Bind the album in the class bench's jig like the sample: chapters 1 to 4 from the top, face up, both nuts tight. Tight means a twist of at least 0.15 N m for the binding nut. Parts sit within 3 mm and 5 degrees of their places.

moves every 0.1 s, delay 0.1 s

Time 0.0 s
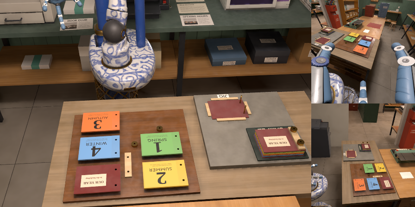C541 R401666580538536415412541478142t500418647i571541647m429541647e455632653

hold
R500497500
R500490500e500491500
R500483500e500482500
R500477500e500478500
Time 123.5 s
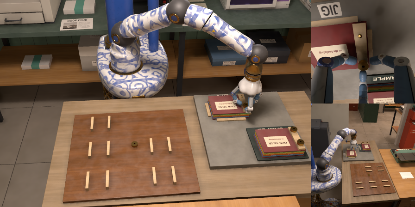C541 R591735511500600500590500457033t500476633i522512633m479512633e520645543

R500500500500444501500
R500500500500443500500
R500500500500443500500
R499499500500444501500
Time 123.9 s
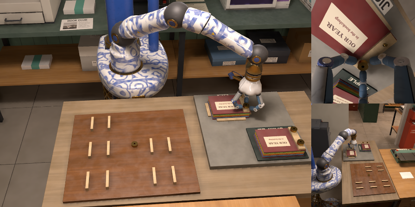C541 R591735511500600500595500530033t500476633i522512633m479512633e518647538

R500499500500443501500
R500500500500443500500
R500500500500443500500
R500500500500444501500
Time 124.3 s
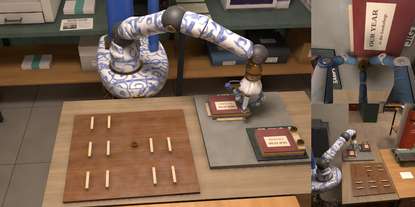C541 R591735511500600500529500596033t500476633i522512633m479512633e516649534

R500500500500444501500
R500500500500444500500e494508488
R499500500500443500500
R499500500500444500500
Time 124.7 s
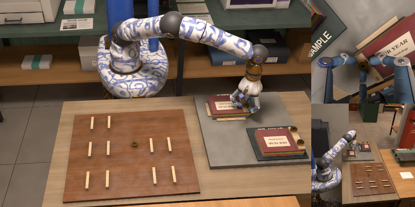C541 R591735511500600500446500584033t500476633i522512633m479512633e514652529

R500500501500448500500
R500500500500467501500
hold
hold
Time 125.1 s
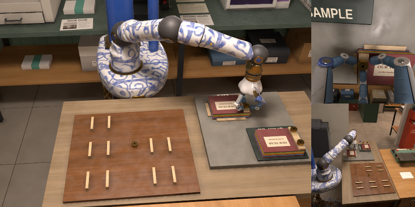C541 R591735511500600500408500538033t500476633i522512633m479512633e513654526

hold
Rt500503500i498499500m503499500
R500500500500501500500t500505500i496498500m505497500
R499501500500502500500t500505500i496498500
R499501500500504499500t500504500i496497500m505497500
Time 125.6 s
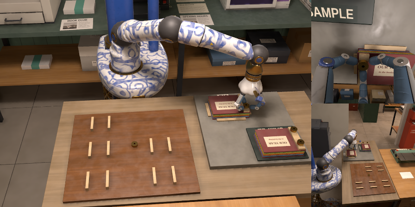C541 R591735511500600500408500539029t500478633i520512633m481511633e513655526

R500500500500508499500t500503500i496497500m505497500
R500499500500513500500t500498500i496497500m502499500
R500500500500523500500t500501498i497499498m503498497
R500500500500532500500t500506496i491496494m509494493
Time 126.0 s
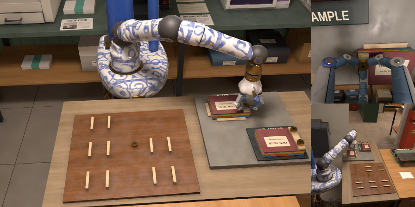C541 R591735511500600500413500550022t500481633i517509633m485509634e513654527

R500500500500536500500t500511494i486493490m514491489
R500499500500537500500t500512493i484492488m516489487
R500499500500537500500
R500499500500537500500m515490488
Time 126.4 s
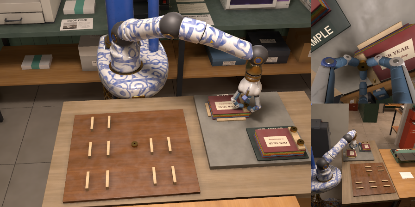C541 R591736511500600500450500586019t500482632i515508632m486509632e514652529

R499498500500537500500
R499498500500537499500
R499499500500537499500
R499499500500536500500
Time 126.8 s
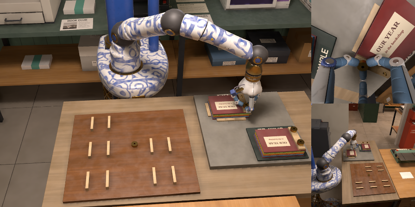C541 R591736511500600500496500600018t500482632i515508632m486508632e515650532

R500499500500536500500
R500498500500536500500
R500498500500537500500
R500499500500537500500
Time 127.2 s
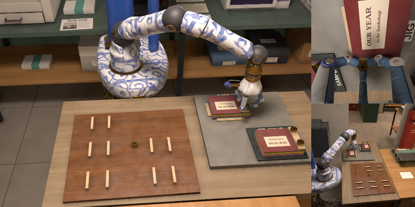C541 R591736511500600500556500583018t500482632i515508631m486508632e516648535

R500499500500536500500
R499499500500536500500
R499498500500537499500
R500498500500537499500
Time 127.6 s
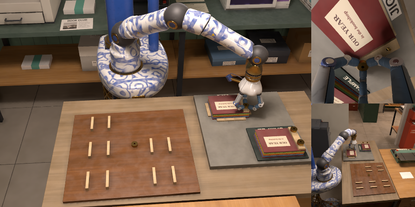C541 R591736511500600500591500541018t500482632i515508631m486508632e518647538

R500499500500536500500
R500499501500536500500e502499503
R499499500500537500500
R499498500500537499500
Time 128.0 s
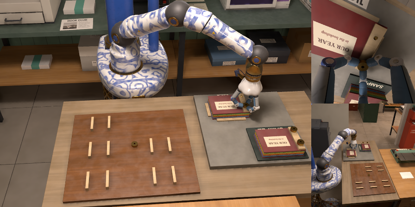C541 R591736512500600500599500486018t500482632i515508631m486508632e519646540

R500499500500537499500
R500499500500536500500
R500499500500536500500
R500498500500537500500
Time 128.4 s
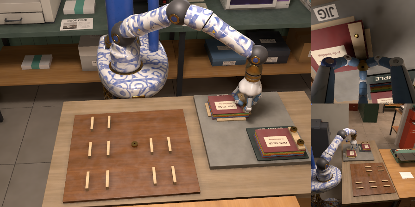C541 R591736511500600500577500436018t500482632i515508631m486508632e521645543

R499498500500537499500
R499498500500536499500
R500498500500536500500
R500499500500536500500
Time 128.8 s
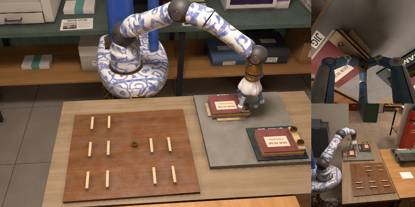C541 R591736511500600500530500405018t500482632i515508631m486508632e522645546

R500499500500537500500m515489488
R500498501500537500500
R500499501500536500500
R500499500499536500500
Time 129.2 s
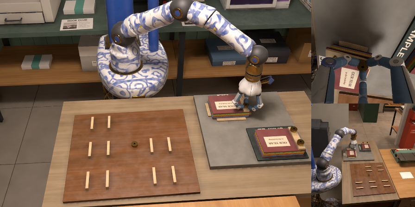C541 R591736511500600501475501403018t500482632i515508631m485508632e524645549

R500499500499537500500
R500498500500536499500
R500498500500536499500
R500499500500537500500
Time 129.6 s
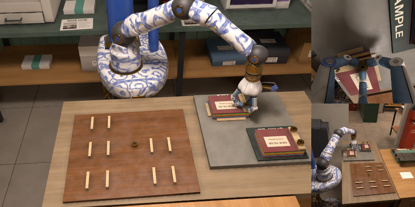C541 R591736511500600500428500431018t500482632i514508631m485508632e526645552

R500499500500537500500
R500499500500537500500
R500498500500536500500
R500498500500533500500
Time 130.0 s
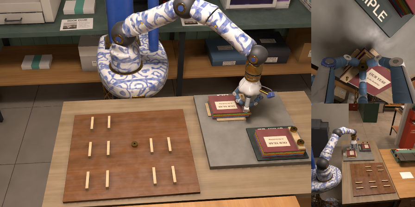C541 R591736511500600500402500480018t500482632i514508631m485508632e527645555

R500499500500521500500i487491490
hold
R500498500500501500500
hold
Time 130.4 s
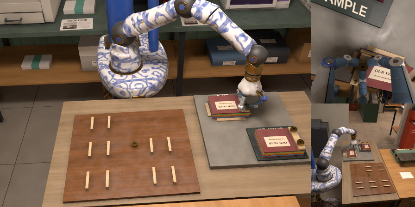C541 R591736511500600501401500513018t500482632i515508631m485508632e528646556

Rt500508495i489494493m512492491
R500498500500498500500t500503499i496498498m505497498
R500498500500494501500t500499500i500500499m499500500
R500499500500483501500t500499500i501500500
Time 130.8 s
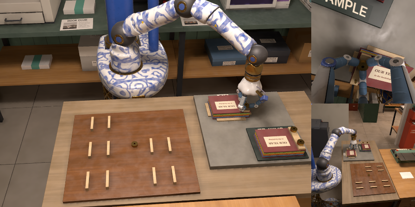C541 R591735511501600500401501512019t500482632i515508632m485508633e528645556

R500499501500471500500t500498499i501500499m499500499
R500499501500457500500t500498499i501500499m499501499
R500499501500447500500t500494500i504502499m495504499
R500499500500442500500t500496500i504502499m495504500
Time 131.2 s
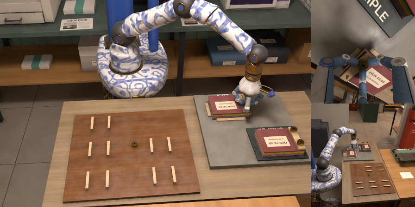C541 R591735512500600500408500461025t500479632i518510632m483509632e527645554

R499500500500441500500i504502500
R499500500500442500500m499501500
R500500500500442500500t500500501i500500501
R500500500500442500500i500500501
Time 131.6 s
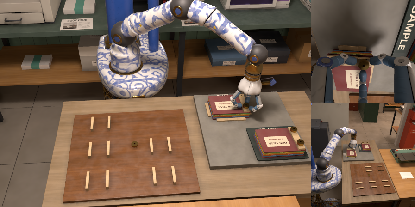C541 R591735512500600500472500404034t500475632i522512632m479512632e524644550

R500500500500442501500
R500500500500443501500
R500500500500442500500
R499500500500442500500
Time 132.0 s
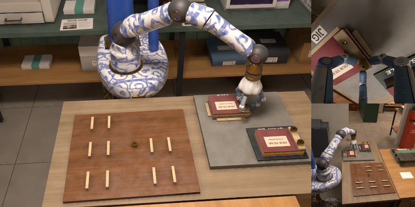C541 R591735512500600500547500412034t500475633i522512633m479512632e522645545

R499500500500442500500
R500500500500443501500
R500500500500442501500
R500500500500442500500
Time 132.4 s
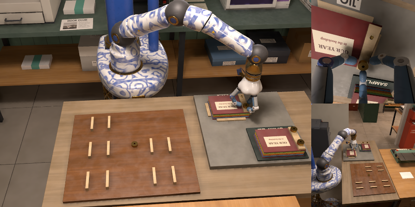C541 R591735512500600500600500491034t500475633i522512633m479512632e519646541

R500500500500442500500
R500499500500442501500
R500499500500442501500
R499500500500442500500
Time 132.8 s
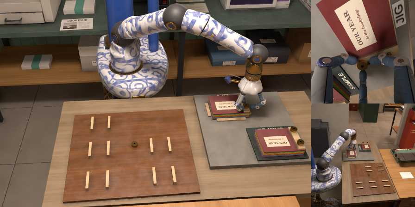C541 R591735512500600500570500572034t500475633i522512633m479512632e517647536

R500500500500442500500
R500500500500442500500
R500500500500442501500
R500500500500442501500
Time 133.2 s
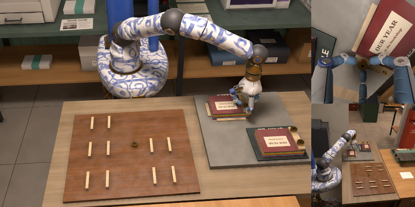C541 R591735512500600500488500599034t500475633i522512633m479512632e515650532

R500500500500443500500
R499500500500442500500
R500500500500446500500e495509490
R500500500500466500500
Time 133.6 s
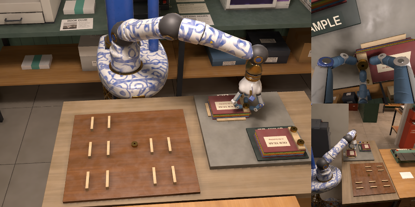C541 R591735512500600500416500555034t500475633i522512633m479512632e513653528

R500500500
hold
hold
Rt500503500i497499500m502499500
R500500500500501500500t500505500i495498500m504498500
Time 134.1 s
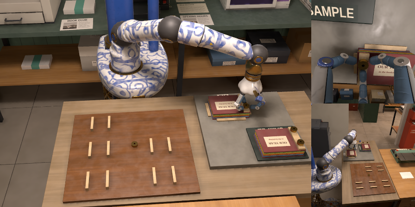C541 R591735512500600500407500538033t500475633i522512633m479512632e512654526

R500500500500503500500t500505500i495497500
R500500500500504500500t500504500i496497500m504498500
R500500500500508500500t500499500i496497500m504498500
R500500500500513500500i500500499m504498500
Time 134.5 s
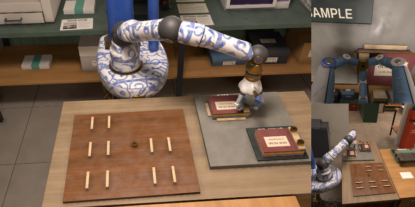C541 R591735512500600500409500540025t500480633i517510633m482510632e513654526

R500500500500523500500i500500499m504498500
R500500500500532500500t500503498i495498497m503498498
R500500500500536500500t500508496i489494494m508495494
R500500500500537500500t500512493i483491489m513491489
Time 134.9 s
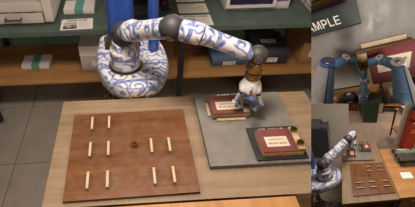C541 R591735512500600500427500569022t500479633i517509633m486509633e513653528

R500499500500536499500t500512493i483491488m515490488
R500499500500536499500
R500499500500537500500
R500499500500537500500t500510494i486492490m513492490
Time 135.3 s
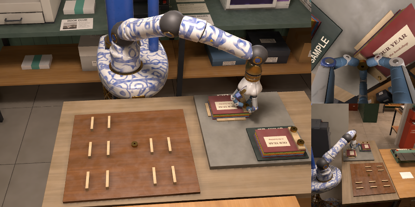C541 R591736512501600500468500595018t500482632i515508632m486509632e514651530

R500498500500537500500t500511493i484491489m514491489
R499498500500537500500t500510494i486493490m512492491
R499499500500536500500t500507496i488494493m510494493
R499499500500536500500
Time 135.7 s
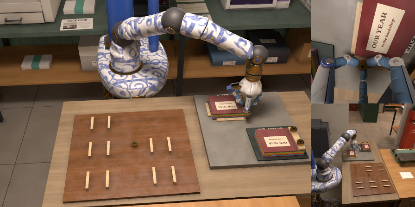C541 R591735512500600500530500595018t500482632i515508632m486509632e516649533

R500499500500537500500
R500499500500537499500t500508495
R500499500500537499500
R499499501500536500500
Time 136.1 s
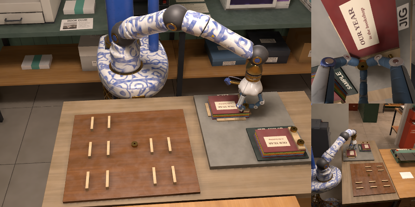C541 R591736511500600500576500565019t500481632i515508632m486509632e517648536

R499499501500537500500
R500498501500536500500
R500498500500537500500
R500499500500537499500i487495492m508492493
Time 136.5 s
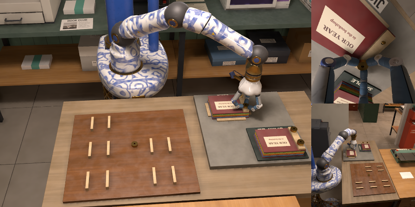C541 R591736512500600500599500515019t500481632i515508632m487510632e519647539

R500499500500536499500
R499499500500537500500i489497493m507488493
R499499500500537500500t500509494i488497491m508486491
R499498500500535500500t500511493i486496490m510485490
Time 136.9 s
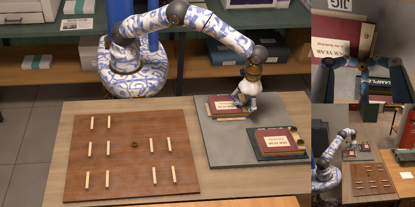C541 R591736512500600500594500467018t500481632i514506632m488513632e520646542

R499498500500527500500t500512492i484496489m512484488
R499499500500518500500i485498491m512483488
R499499500500513500500t500511494m510482489
R499499500500496500500i485500492
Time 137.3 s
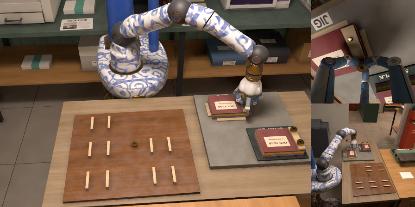C541 R591735512500600500568500427017t500482631i513503630m488514632e522645544

hold
Rt500511493i485501491m510481488
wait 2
Rt500507496i492498495m509488492
Rt500502499i498500499m502496499
Rt500499500i501500500m499500500
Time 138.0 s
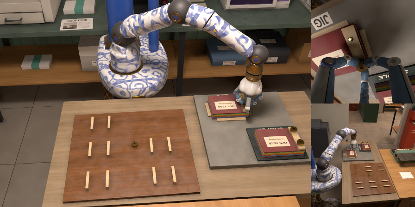C541 R592735512500600500571500429017t500482631i512504631m487513632e522645544

Rt500499500i500501500m499500500
Rt500498499i501501499m498500499
Rt500497499i501502499m498500499
Rt500494500i506506499m494500499
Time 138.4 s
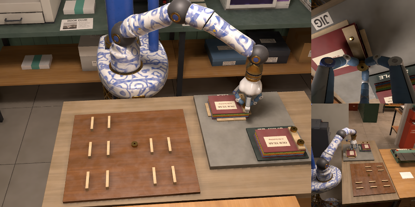C541 R591735512500600500571500429022t500480632i515505632m485515633e521645544

Rt500496501i507507500m494499500
Ri506506501m496499501
Ri502503502m498498501
Ri500501501
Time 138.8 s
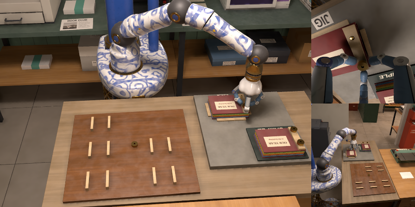C541 R591735512500600500571500429032t500475632i521511631m480514632e521645544

R499500499
hold
R498499499
hold
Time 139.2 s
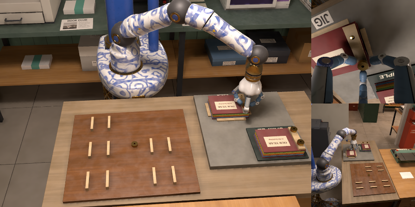C541 R591735511500600500571500429034t500475632i522512633m479513633e521645544

hold
hold
R500500500500501500500t500504500i497498500m504498500
Rt500505500i496498500m505497500
Ri496498500
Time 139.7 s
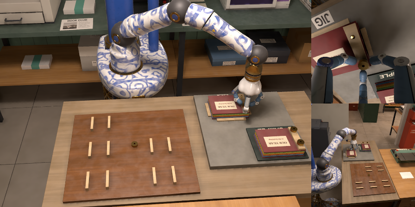C541 R591735511500600500570500429032t500476632i521512633m479512633e521645544

R499501500500501500500t500503501i496498500m505497500
R499501500500503500500t500503501i496498500m505497500
R500500500500506500500t500503500i499500500m502498500
R500500500500510500500t500501498i497498498m503498497
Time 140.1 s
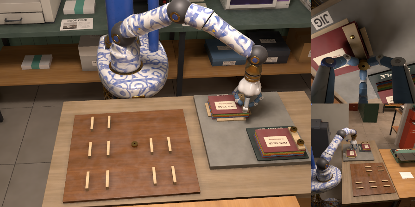C541 R590736511500600500568500427022t500481633i517510633m485509633e521645544

R500500500500513500500t500505496i490495494m510494493
R500500500500515500500t500510493i485491489m515491488
R500499500499515500500t500511493i483491488m516490487
R500499500499515499500i483493488m515490488
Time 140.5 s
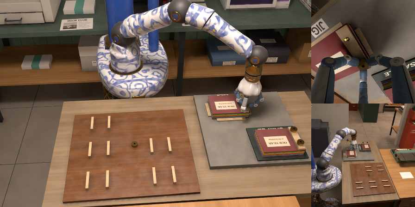C541 R590736511500600501554501416019t500482632i517508632m487509632e522645545

R500499500500515499500i483494489m513490489
R499498500500515500500m513489489
R500498500500515500500i482496489m512488489
R500499500500512500500
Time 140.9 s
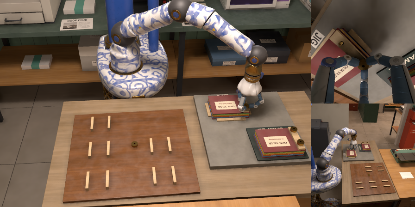C541 R590736511500600500534500406019t500482632i518506632m489510632e522645546

R500499500500508500500
R500499500500506500500i481497488m511486489
R500499500500505500500
R500500500500499500500
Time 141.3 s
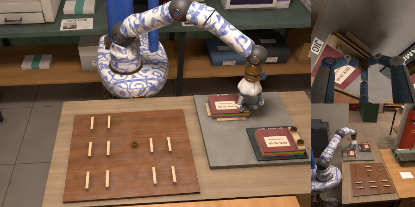C541 R590736511500600500522500402019t500482632i518506632m489510632e523645547

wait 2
Ri481497489m511486489
hold
Rt500507496i488496493m509492493
R499498500t500502499i497499499m502498499
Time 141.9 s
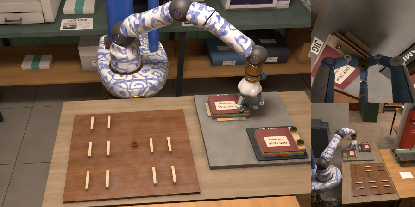C541 R591736511500600500522500402018t500482632i517507632m488509632e523645547

Rt500499500i501500500m500501500
R500497500t500499500i500501500m499500500
R499494500t500498499i500501499m498500499
R497488499t500498499i501502499m498500499
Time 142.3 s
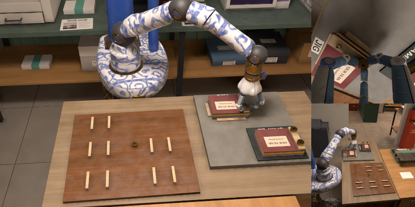C541 R590735511500600500522500402022t500480632i519507633m487511633e523644547

R491483497500499499500t500493500i505504500m492503500
R477481493498495497500t500493501i506506501m491504501
R462483488495490495500i504505501m492503501
R451488484491484492500
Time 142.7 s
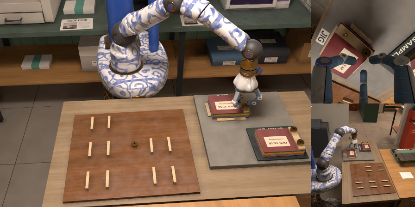C541 R584728508504600498527497404036t500473632i524512633m479514632e517638548

R448494483488479491500
R448497484486477492500
R451498485485477494500
R454498486484477497500
